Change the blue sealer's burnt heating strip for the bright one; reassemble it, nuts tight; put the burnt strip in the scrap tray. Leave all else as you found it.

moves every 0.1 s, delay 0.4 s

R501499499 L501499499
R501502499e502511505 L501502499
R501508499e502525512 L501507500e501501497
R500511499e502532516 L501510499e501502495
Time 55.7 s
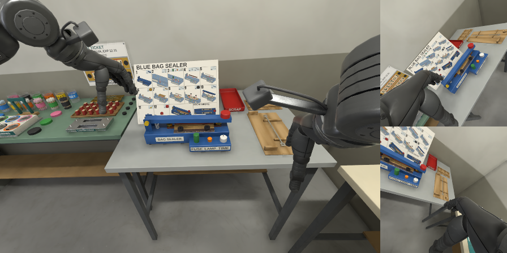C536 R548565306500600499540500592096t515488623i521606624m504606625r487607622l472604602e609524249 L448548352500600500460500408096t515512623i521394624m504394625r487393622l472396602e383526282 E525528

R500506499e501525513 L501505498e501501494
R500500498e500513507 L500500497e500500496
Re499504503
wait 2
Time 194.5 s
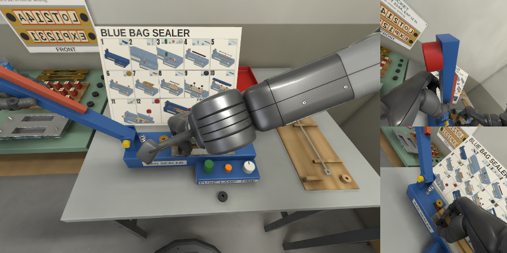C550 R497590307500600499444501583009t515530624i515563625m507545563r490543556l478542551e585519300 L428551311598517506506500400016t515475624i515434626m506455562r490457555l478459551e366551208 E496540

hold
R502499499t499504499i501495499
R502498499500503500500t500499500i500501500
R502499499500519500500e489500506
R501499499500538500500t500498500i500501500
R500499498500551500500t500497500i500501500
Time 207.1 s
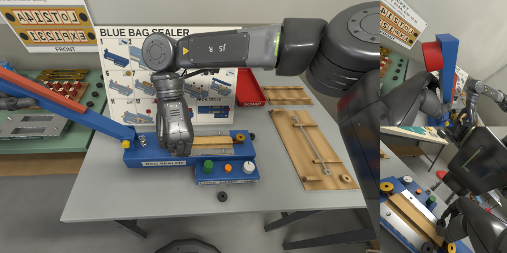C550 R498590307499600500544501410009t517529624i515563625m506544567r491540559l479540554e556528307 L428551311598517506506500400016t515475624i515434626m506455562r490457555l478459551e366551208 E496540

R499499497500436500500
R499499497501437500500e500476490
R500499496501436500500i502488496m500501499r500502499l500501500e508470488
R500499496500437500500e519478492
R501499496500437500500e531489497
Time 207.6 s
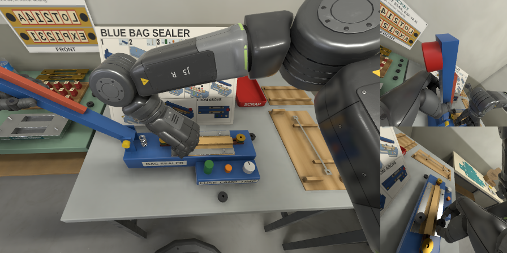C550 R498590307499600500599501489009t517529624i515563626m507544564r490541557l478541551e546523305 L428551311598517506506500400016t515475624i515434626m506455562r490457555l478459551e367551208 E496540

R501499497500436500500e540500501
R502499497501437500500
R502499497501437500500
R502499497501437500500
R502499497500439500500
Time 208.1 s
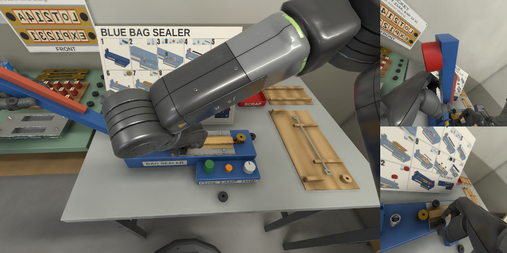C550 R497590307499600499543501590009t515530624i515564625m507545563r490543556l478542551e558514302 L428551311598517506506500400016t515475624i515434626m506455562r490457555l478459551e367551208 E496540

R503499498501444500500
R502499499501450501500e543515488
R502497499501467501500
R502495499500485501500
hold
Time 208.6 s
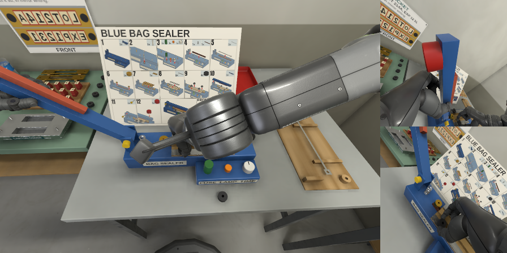C550 R497590307501600500441501581009t513530624i515563625m507545563r490543556l478542551e588522300 L428551311598517506506500400016t515475624i515434626m506455562r490457555l478459551e366551208 E496540

R501497499t502506499i501491498
Rt503503500i501494499m500500501r500500501
Ri501495499m500499502r500499502l501499501
R501499499500501500500t502505499m500499503r500499502l501499502
R502493497500508500500r500499502
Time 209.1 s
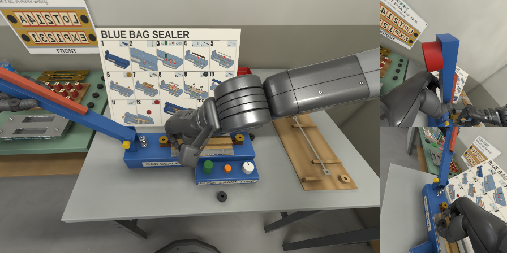C550 R497590307500600500420500560009t512530624i516563625m507545563r490543556l478542551e595524298 L428552312598517506506500400016t515475624i515434626m506455562r490457555l478459551e366551209 E496540

R503485493500517500500
R504485488500531500500 Lt502485496
R506490485500544500500t501506498m500500501r500500501
R506495482500552500500t501507498i500493498
R507497480500555500500t501508498i500492498m500500499r500500499
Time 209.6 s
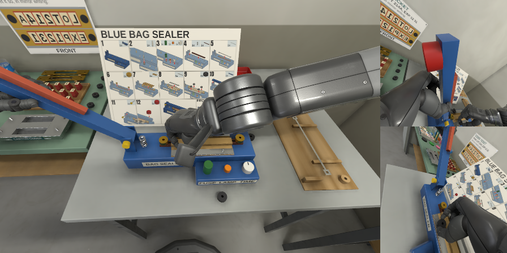C550 R497587306500600499427500569010t514529625i516563625m507544566r490542558l479541553e593521297 L428552312598517506506500400016t515475624i515434626m506455562r490457555l478459551e366551208 E496540

R509498477500557499500t501509498i501491497m500501498r500501498l500500499e436474499
R510499477500559499500t502510498i502490497l500501498e438478495
R510500477499559499500t502511497i502489497m500501498r499501498e447487495
R509502477499558499500e455494496
R509507477499558499500e464498497
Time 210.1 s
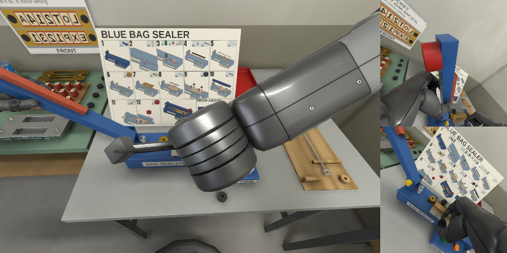C550 R501584297499600500509500600009t514529624i515563625m507544565r490542558l479541553e569508298 L428551312598517506506500400016t515475624i515434626m506455562r490457555l478459551e366551208 E496540

R509511479499559499500
R507515483499558500500
R505519487499558500500
R504523491499554500500
R502527495499548500500
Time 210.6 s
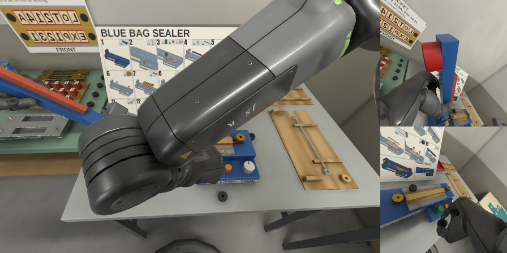C550 R506586286500600501590500543009t515530624i516563625m507545563r490543556l478542551e549505296 L428551311598517506506500400016t514475624i515434626m506455562r490457555l478459551e367551209 E496540

R502530498499534500500
R501531499500515501500
R501525499500503501500
R501516498t502509498i501490497
R501507499t502508498i501491497
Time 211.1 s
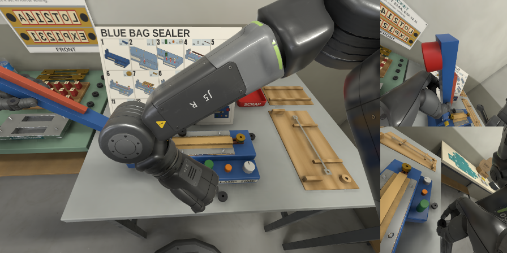C550 R507599282500600500591500458009t515530624i516563625m507545563r489543556l478542551e548514301 L428551311598517506506500400016t514475624i515434626m506455562r490457555l478459551e367551208 E496540

R501502499t501505499i500495498
Rt500504499i500496499m500499502r500499501l500499501
Rr500499502l501499502
Rm500499503
hold
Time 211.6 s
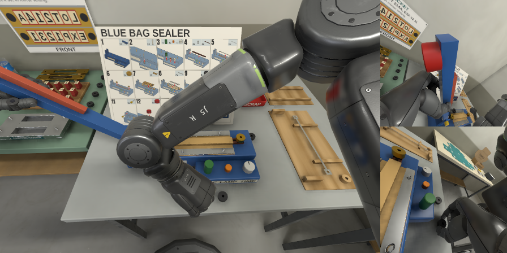C550 R507607282500600500589500455010t515529624i515563625m507545563r489543556l478542551e546519304 L428551311598517506506500400016t514475624i515434626m506455562r490457555l478459551e367551208 E496540

hold
R501500500
hold
hold
R501499500r500500501l500500501
Rt500502500i500498500
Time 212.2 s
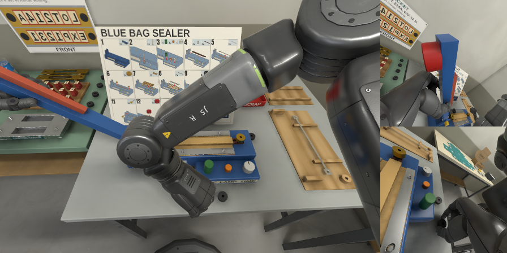C550 R507607282500600500590500455009t515529624i515563625m507544566r490542558l479541553e546519304 L428551311598517506506500400016t514475624i515434626m506455562r490457555l478459551e367551208 E496540

Rt500499500i500501500r500500499l500500499
Rr500500499l500500499
Rt500498500i500502500
Rt500498500i500502500
Rt500496500i500504500
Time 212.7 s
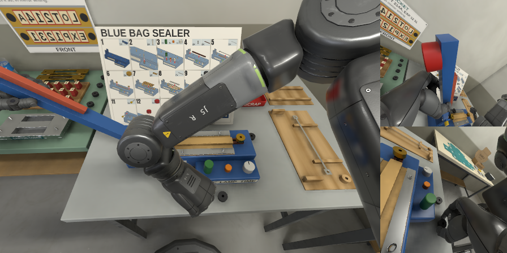C550 R507607282500600500590500455010t515529624i515564626m507544566r490542559l478541554e546519304 L428551311598517506506500400016t514475624i515434626m506455562r490457555l478459551e367551208 E496540

Ri500504500m500499503r500500502l500500502
Rm500498504r500500504l500500503
Rm500498504l501498505
Rm500499503r500500503l501499504
R501491499r500500502l501499503
R501479499m500501502r500500502
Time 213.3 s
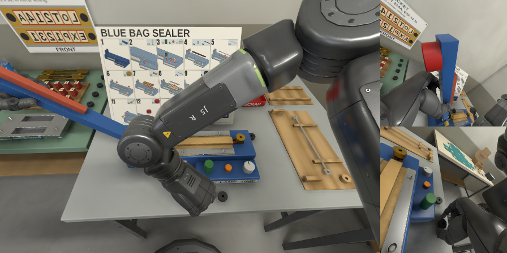C550 R507607282500600500590500455016t515525624i515569626m507543568r490542559l478541554e546519304 L428551311598517506506500400016t514475624i515434626m506455562r490457555l478459551e367551208 E496540

R501467500500507500500
R501459501500517500500r500499501l500500501
R500459505500530500500m499501502r500499501
R498465511500542500500 Lt504485496
R496474520500551500500r500499501e529490494
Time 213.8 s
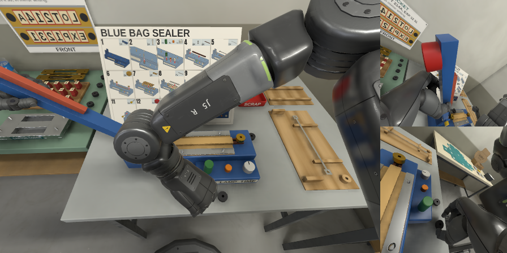C550 R507600282500600500588500453017t515524624i515570626m507542572r490542564l479539559e549515302 L428551311598517506506500400016t514475624i515434626m506455562r490457555l478459551e367551208 E496540

R494483528499553500500
R493491532499552500500
R493496533500553500500
R493498533500553500500
R493499533500553501500e523496493
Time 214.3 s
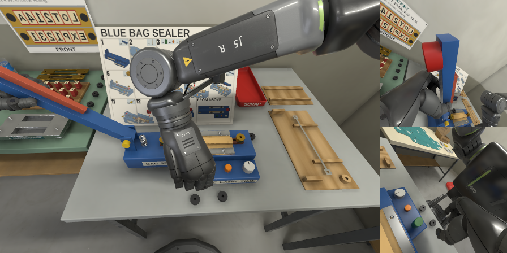C550 R505584289500600500540500408017t515524624i515570626m506543574r490540566l478539560e561509299 L428551311598517506506500400016t515475624i515434626m506455562r490457555l478459551e366551208 E496540

R493499534501553501500e519491490
R493499533501552500500
R493500530501552500500e517491489
R494500526500552500500e514488487
R496501521501553501500e507481483
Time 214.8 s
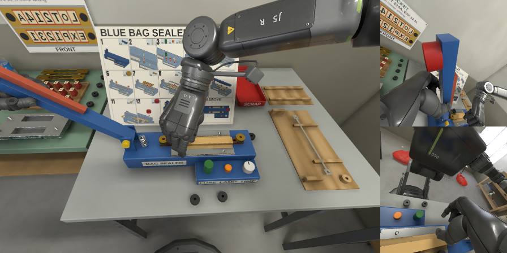C550 R500583308500600499441499420017t515524624i515570626m506543574r490540566l478539560e575508297 L428551311598517506506500400016t515475624i515434626m506455562r490457555l478459551e366551208 E496540

R497503514501553500500e492468476
R498504507501539500500
R499506501501519500500
R501506499
hold
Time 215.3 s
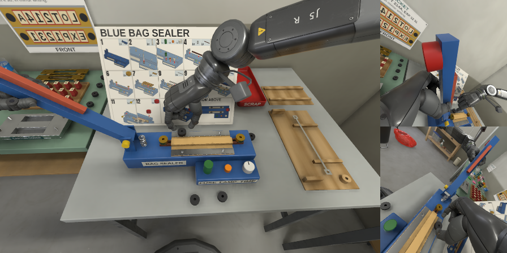C550 R497584321500600499400500502017t515524624i515570626m506543574r490540566l478539560e579499289 L428551311598517506506500400016t515475624i515434626m506455562r490457555l478459551e366551208 E496540

R501500498
hold
R500499498
R501499499
hold
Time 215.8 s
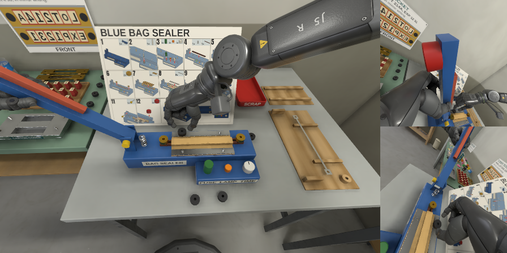C550 R496586322500600500402500519017t515524624i515570626m506543574r490540566l478539560e576495286 L428551311598517506506500400016t515475624i515434626m506455562r490457555l478459551e366551208 E496540

hold
R501507499
R501513499
R501511499
R501504500
hold
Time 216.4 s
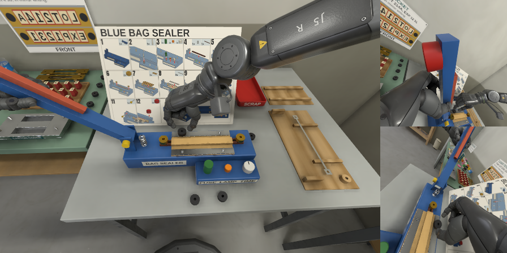C550 R496587322500600500402500518017t515524624i515570626m506543574r490540566l478539560e576496287 L428551311598517506506500400016t515475624i515434626m506455562r490457555l478459551e366551208 E496540

hold
Rt501503500i500496500
Rt501505500i500494500
Rt500505500i500494500
R501499499500496500500t500504500i500493499
R501499498500475500500t500499500i500497499
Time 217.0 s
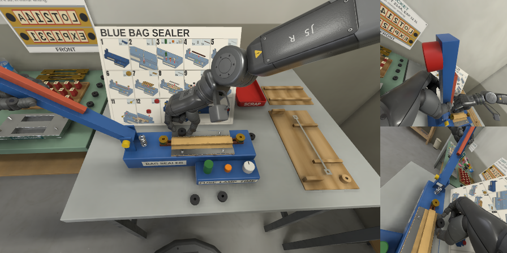C550 R496591322500600500402500518017t515524624i515570626m506543574r490540566l478539560e575497288 L428551311598517506506500400016t515475624i515434626m506455562r490457555l478459551e366551208 E496540

R501499499500452500500t500504499i500494498m500500499l501500499
R502500501500441500500t501509498i501491498m500500497r500500497l501500497
R502499501500438500500t500513496i502490497
R501499499500437500500t500510497i502489497m500500497r500500497
R501500499500437500500t499509497i502487496m500500497r500500497l501500498e453524519
